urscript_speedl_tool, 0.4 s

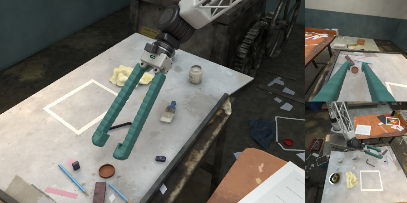R -147 704 653, -50 62 -61, -78 0 63, 62. Camera 793, -2 64 77, 100 3 0

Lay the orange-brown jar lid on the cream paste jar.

speedl(in_tool([-0.005, -0.008, 0.033, 0.00, 0.01, 0.00]), a=5)
rq_move(172)
